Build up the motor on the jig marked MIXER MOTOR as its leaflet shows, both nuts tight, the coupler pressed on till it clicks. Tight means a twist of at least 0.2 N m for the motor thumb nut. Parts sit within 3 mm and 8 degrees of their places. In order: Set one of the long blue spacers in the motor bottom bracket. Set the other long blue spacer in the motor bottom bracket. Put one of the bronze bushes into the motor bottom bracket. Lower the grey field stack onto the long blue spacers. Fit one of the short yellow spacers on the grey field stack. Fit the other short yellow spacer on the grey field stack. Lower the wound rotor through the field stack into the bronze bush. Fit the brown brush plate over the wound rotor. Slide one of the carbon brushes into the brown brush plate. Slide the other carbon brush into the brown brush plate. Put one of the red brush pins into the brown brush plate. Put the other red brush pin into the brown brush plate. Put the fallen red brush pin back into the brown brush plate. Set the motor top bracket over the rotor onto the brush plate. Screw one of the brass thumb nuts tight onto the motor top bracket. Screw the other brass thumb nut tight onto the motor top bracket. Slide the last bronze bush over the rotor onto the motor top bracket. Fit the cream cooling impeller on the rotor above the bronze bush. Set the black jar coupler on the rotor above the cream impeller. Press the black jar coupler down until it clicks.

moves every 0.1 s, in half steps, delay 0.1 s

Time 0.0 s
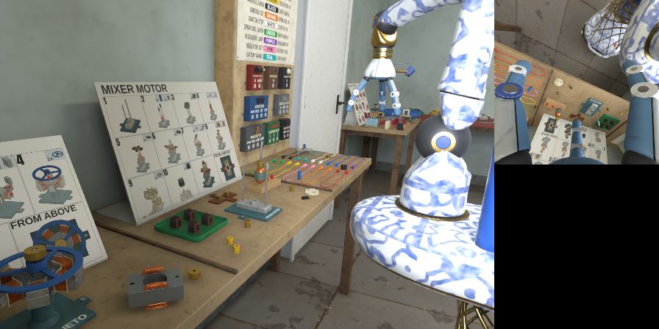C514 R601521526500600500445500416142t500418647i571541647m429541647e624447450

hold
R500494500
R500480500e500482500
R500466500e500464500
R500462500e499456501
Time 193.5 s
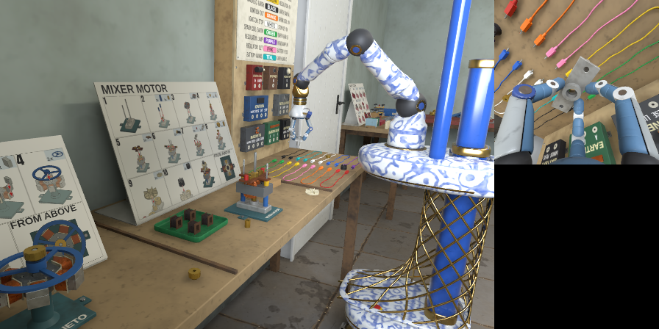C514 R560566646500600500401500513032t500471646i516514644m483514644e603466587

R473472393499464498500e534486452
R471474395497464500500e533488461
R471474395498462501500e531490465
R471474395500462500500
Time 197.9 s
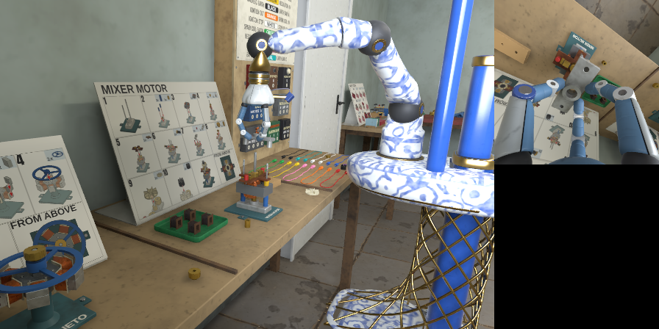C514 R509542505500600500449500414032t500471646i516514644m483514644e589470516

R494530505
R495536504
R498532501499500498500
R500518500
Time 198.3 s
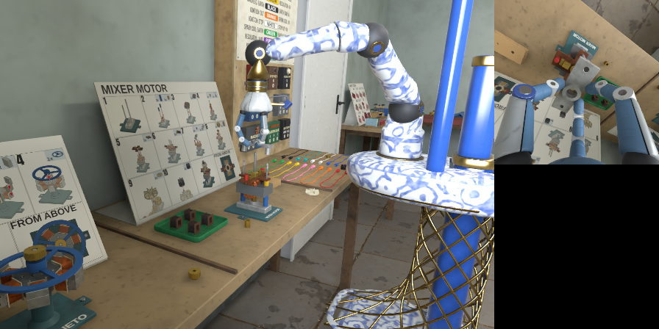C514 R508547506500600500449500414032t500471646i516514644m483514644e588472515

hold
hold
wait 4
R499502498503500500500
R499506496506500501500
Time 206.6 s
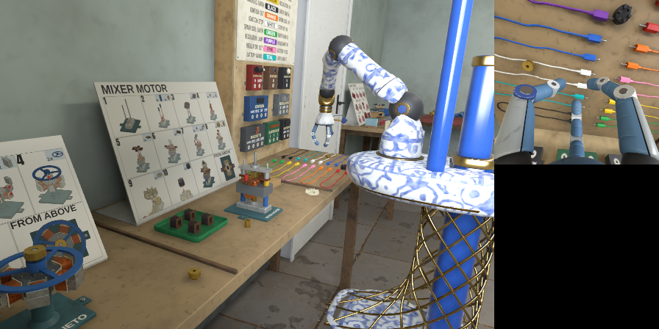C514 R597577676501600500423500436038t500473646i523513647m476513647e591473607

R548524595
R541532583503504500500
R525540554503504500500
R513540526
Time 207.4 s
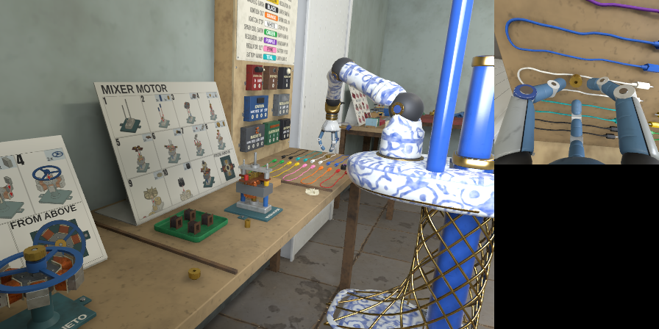C514 R610588699500600500421500439038t500473646i523513647m476513647e600490626

hold
R500500500500500500500
hold
hold
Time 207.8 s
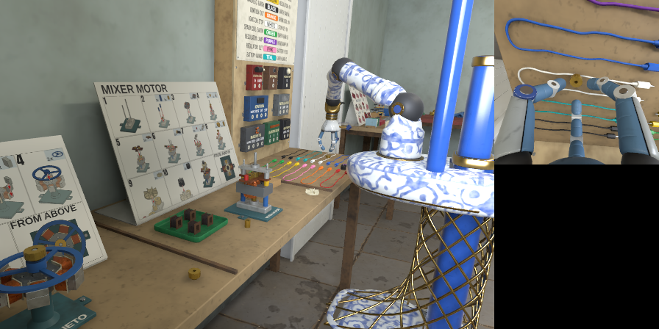C514 R609588700500600500420500440038t500473646i523513647m476513647e600490626

hold
R500514500
R498528501
R498536501
R498534501
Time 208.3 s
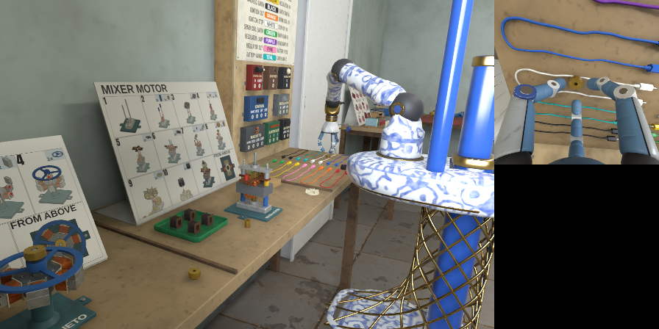C514 R609591700500600500420500440038t500473646i523513647m476513647e600492627

R500526500e492522506
R500518500e493516503
R500510500e500506503
hold
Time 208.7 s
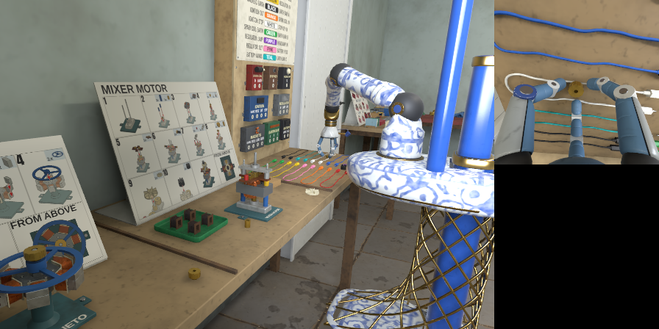C514 R609597700500600500420500440038t500473646i523513647m476513647e599496628

hold
hold
Rt500504500i495497500m505497500
hold
Rt500504500m505497500
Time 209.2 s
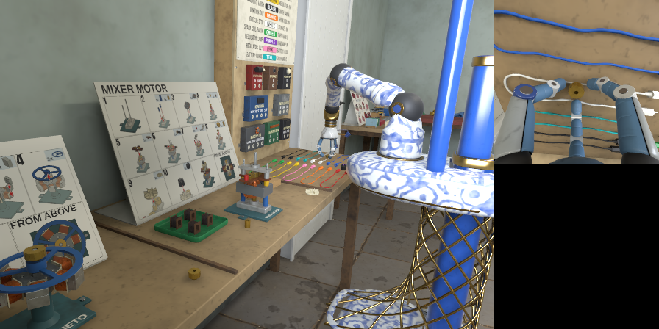C514 R609597700500600500420500440037t500473646i523513647m477513647e599496629

Rt500504500i495497499m505497499
Rt500504501i495497500m505497500
Rt500504500m505497500
Rt500505500i496498500m504498500
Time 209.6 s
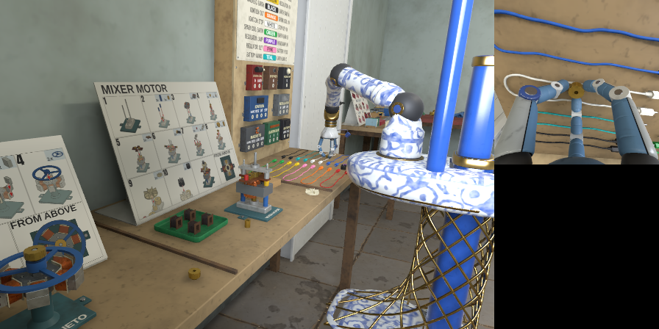C514 R609597700500600500420500440024t500479647i517510647m483510647e599496629

Rt500502499i498499499m502499499
R500500500499500498500t500505498i493496497m507497497
Rt500509496i488493494m512493494
Rt500512495i485491492m515492492
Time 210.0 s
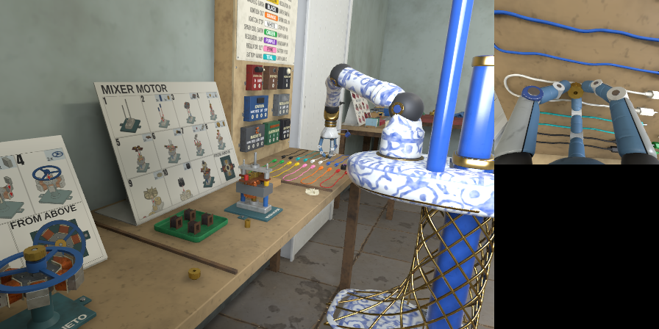C514 R609597700500600500420500440021t500480647i515509647m485509647e599496629

Rt500511495i486492492m514492492
Rm513492492
hold
hold
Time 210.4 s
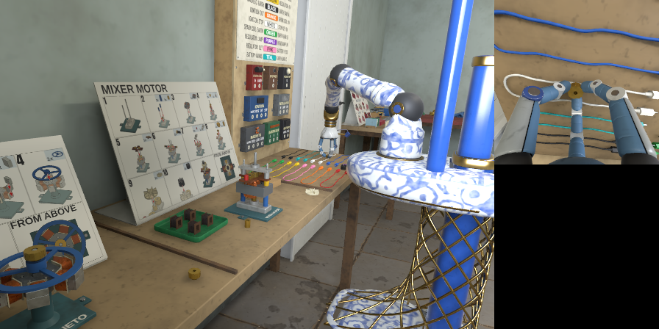C514 R609597700501600500420500440018t500481646i514508646m486508646e599496629

R496474495
R490448488
R470436465501502502500
R449440446500504500500
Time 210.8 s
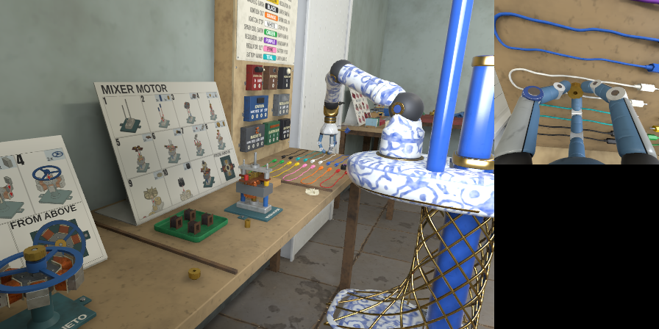C514 R608590698500600500420500440018t500481647i514508646m486508646e598492627

R434448430e456446433
R427456422498504501500e455450428
R426462421
R426462421499504498500
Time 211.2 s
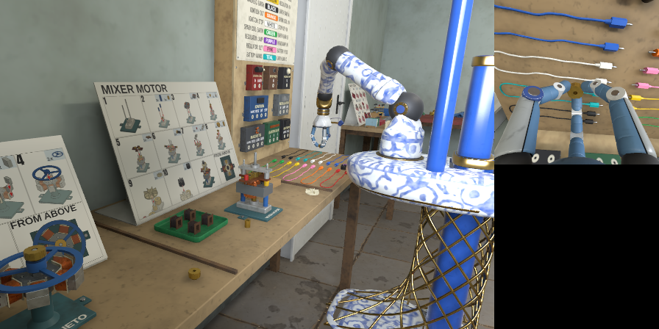C514 R593580683500600501419500442018t500481647i514508646m486508646e590480613

R426462421499504498500
R425462419e477466424
R426462421498502501500m512491493e480470427
R426462421e485472427
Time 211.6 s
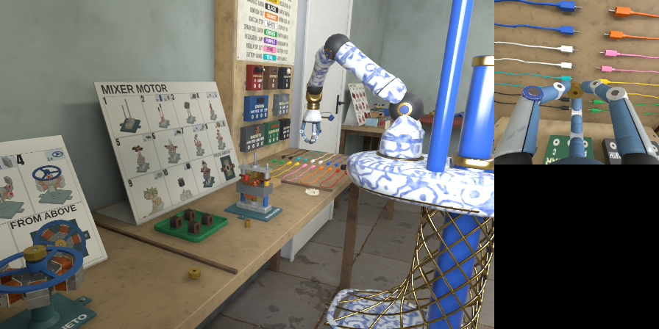C514 R578572667500600501417501444018t500481647i514508646m486508646e584471597

R426462421498504501500e490474431
R426464421e492478432
R427464422499504498500
R426462421
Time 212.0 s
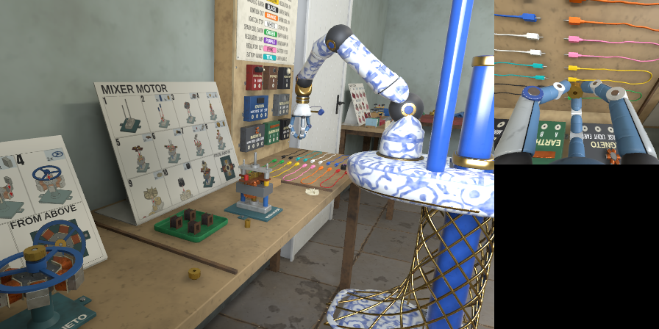C514 R562564650500600501416500446018t500481647i514508646m486508646e582465581

R426462421498502501500
R427462422498502501500e500490443
R427464422498504501500e497496446
R426464421498504501500e498498450
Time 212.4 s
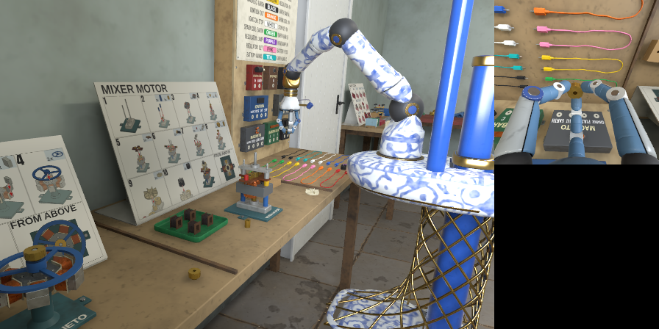C514 R546556633500600500415500447018t500481647i514508646m486508646e581462568

R427462422e498500456
R427462422500502500500
R429464424500504500500
R435468429
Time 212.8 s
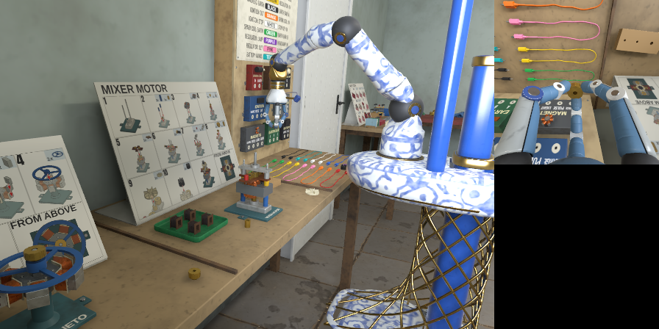C514 R530548617500600501414501449018t500481647i514508646m486508646e581462558

R448474445498502501500
R462482459
R481490479
hold
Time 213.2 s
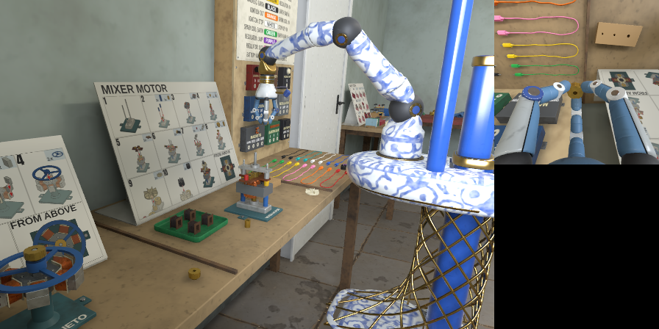C514 R520543606500600501413500451018t500481647i514508646m486508646e580463553

hold
hold
hold
B499502500
B498506500
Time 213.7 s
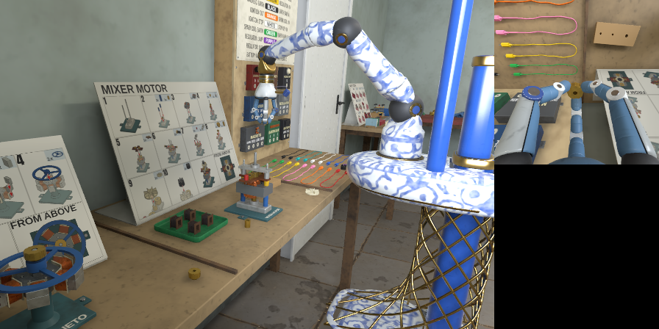C514 R520543606500600500413500451018t500481647i514508646m486508646e580463553

B496512500
B495517500
B493521500
B492525500
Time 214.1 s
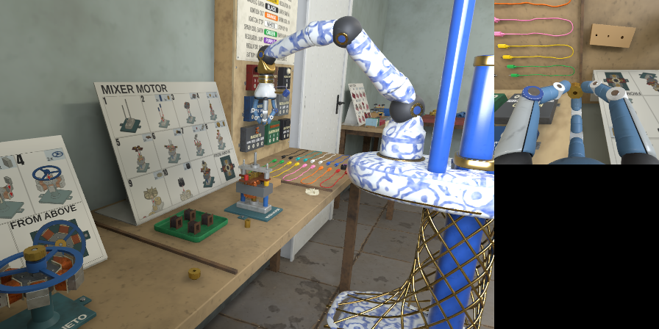C514 R519543601500600500413500451018t500481647i514508646m486508646e579463549

B490529500
Ri488492493m512492494 B489532500
B488536500
B488539500
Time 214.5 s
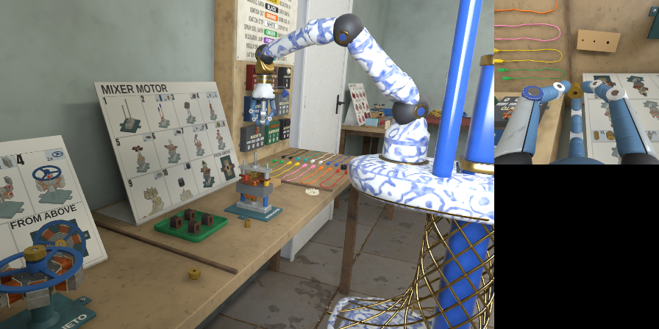C514 R516543589500600500413500451018t500481647i514508646m486508646e576463536

B487541501
B486543501
B485545500
B485546500
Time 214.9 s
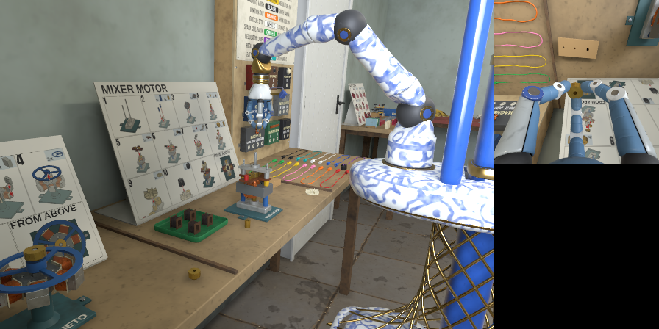C514 R512543571500600500413500450018t500481647i514508646m486508647e572463518

B485545500
B485545500
B486545500
B486544501
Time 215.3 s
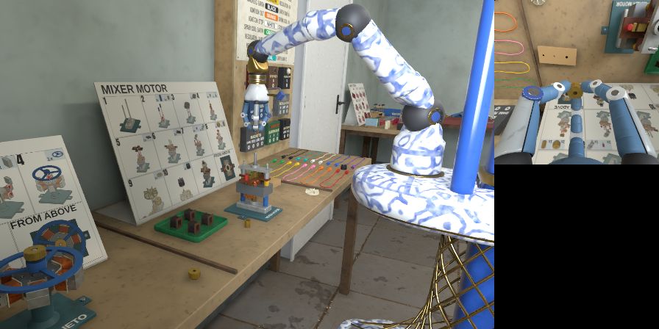C514 R508543551500600500413500451018t500481647i514508646m486508647e568463498

B486542501
B487540500
B488537500
B489534500
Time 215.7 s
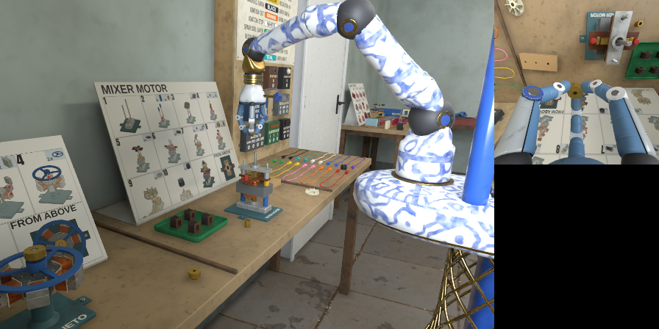C514 R505543532500600500413500450018t500481647i514508646m486508647e565463480

B490530500
B491527500
B492523500
B494519500
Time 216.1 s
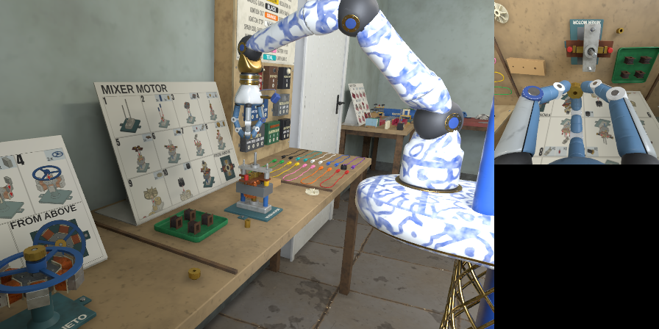C514 R502543518500600500413500450018t500481647i514508646m486508647e562463466

B496514500
Rt500511495m512491493 B497509500
hold
hold
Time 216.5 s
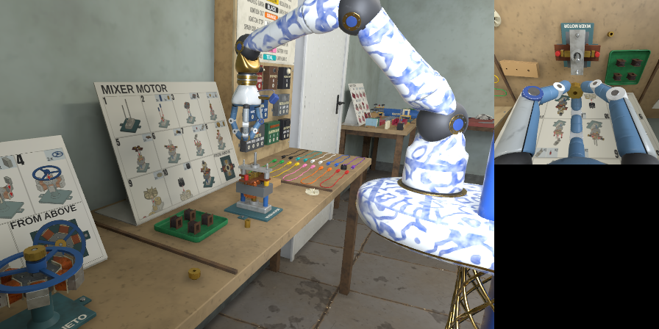C514 R500543512500600500413500450018t500481647i514508646m486508647e560463459

hold
hold
hold
R498522504499500498500
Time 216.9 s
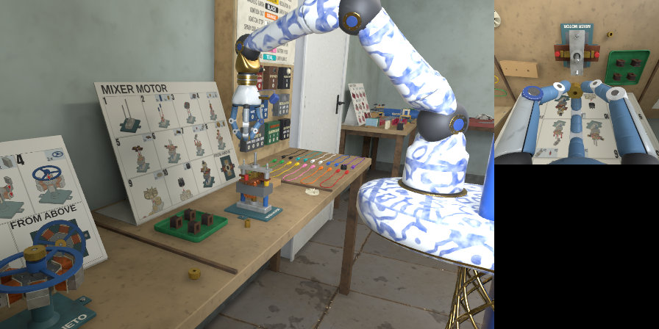C514 R500543512500600500413500450018t500481647i514508646m485508647e560463459

R497546505
R495554504497502500500
R498544501497502500500
R501526502
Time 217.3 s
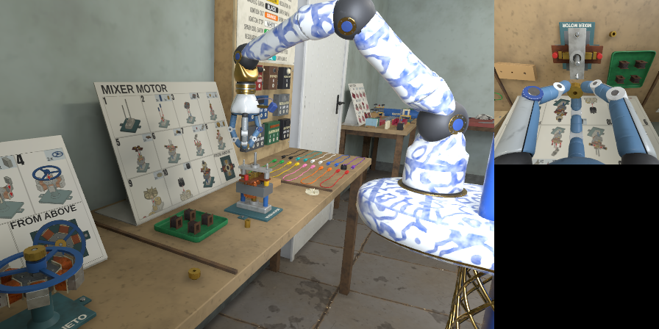C514 R500551512501600499413500451018t500481647i514508646m485508647e558466461

hold
hold
hold
hold
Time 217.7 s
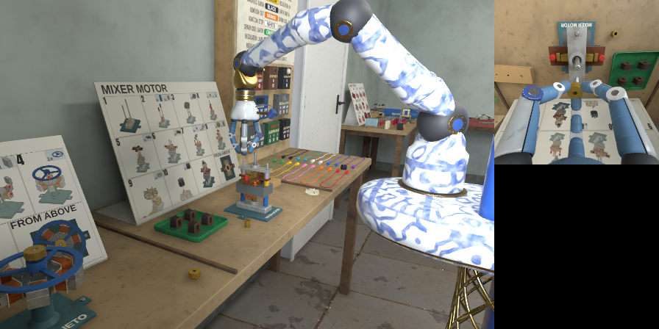C514 R500554513501600498413500451018t500481647i514508646m485508647e557467461

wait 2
R500500497
R499504496503500500500
R498508494504500499500
R499510496504500499500
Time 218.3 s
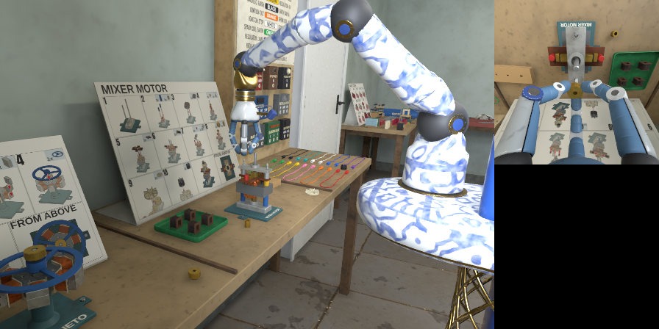C514 R500555512501600500413501451018t500481647i514508646m485508647e557467461

R499510498
R500508500
R500510500
R500510500
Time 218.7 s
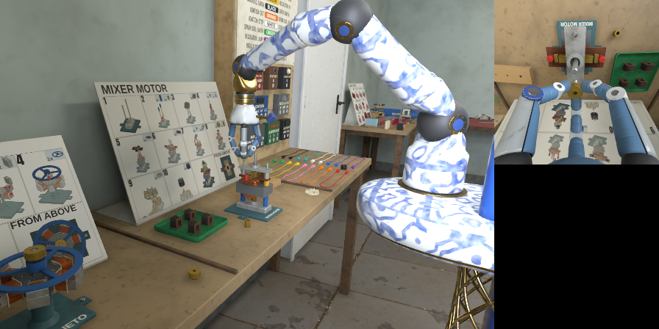C514 R500557512501600501413502451018t500481647i514508646m485508647e556468459

R500510500
R502510499
R502510499
R500510500e493508495
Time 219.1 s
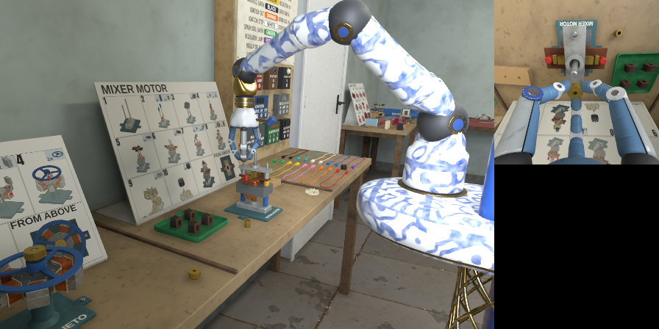C514 R500559512501600501413501451018t500481647i514508646m485508647e556468460

R500512500
R500510500
R500506500
R502506499
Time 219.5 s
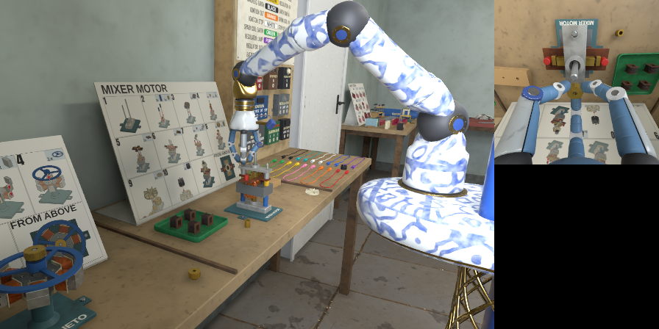C514 R500561512501600501413501451018t500481646i514508646m485507647e554470459

R500500500
hold
R500500500
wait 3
Rt500507497i493495497m508495496
R502502499t500501500i499499500m501499500
Rt500499500i501500500m499500500
Rt500498500i501501500m499501500
Rt500498500i502501500m499501500
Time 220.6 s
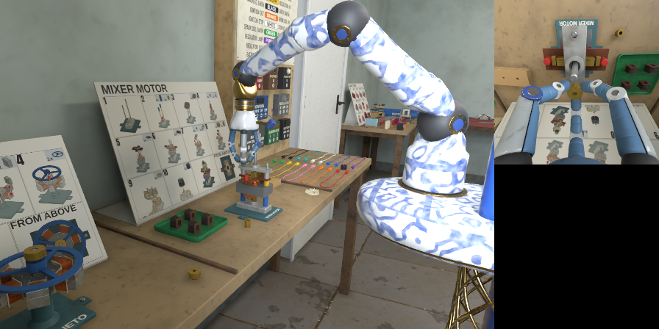C514 R500561512501600501413501451021t500479647i515508647m484508647e555469459

Rt500497500i502501500m498501500
R500498503t500496500i503502500m497502500
R499496506498500501500t500499499m497501499
R485496507i503502500m497502500
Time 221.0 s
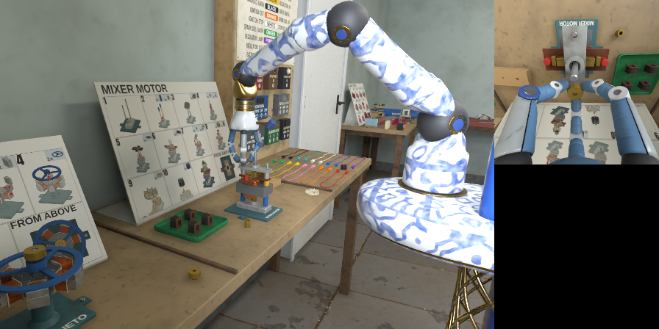C514 R500561512501600501413501451027t500476647i517510646m481510647e555469459

R473498504t500501500i503502500
R488500484
R510500464t500502500
R525500464t500504499
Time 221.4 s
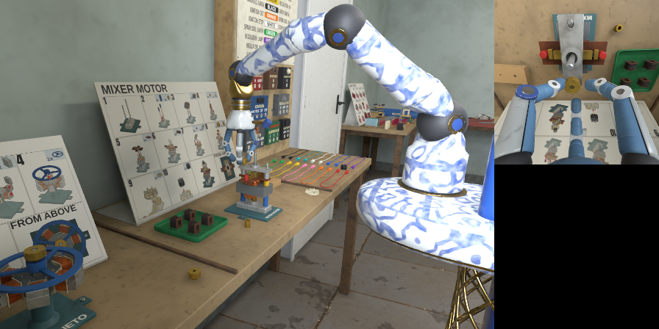C514 R497561511501600500413501451034t500471648i520512646m479511647e553471460

R529502485t500506498
R531500519
R530498540t500501500
R515500544500500500500t500499500m500496499e495504519
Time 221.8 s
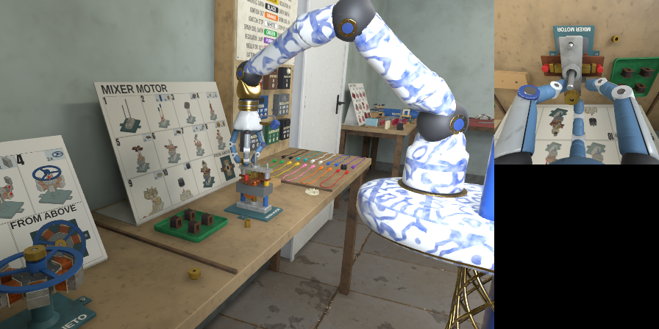C514 R502561510500600500413500451034t500477646i520512647m479519648e557467458

R497502535m502490498e485514517
R470500517t500499500m503494498e479524512
R454500503m501498499
R457500491i495502499
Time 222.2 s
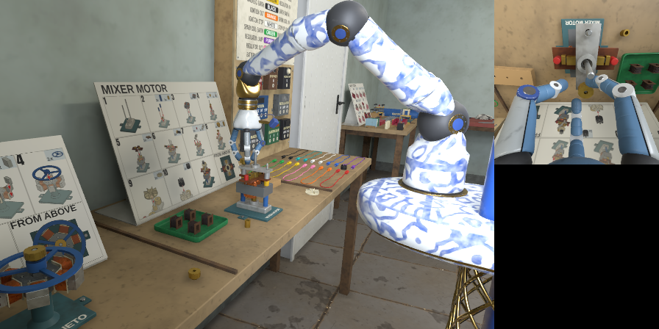C514 R500561515501600500413500451035t500476646i527509647m479511646e555469462

R475502482i492501498m500501500
R501500466i494500499
R522498457i498500500
R527500463i500501500
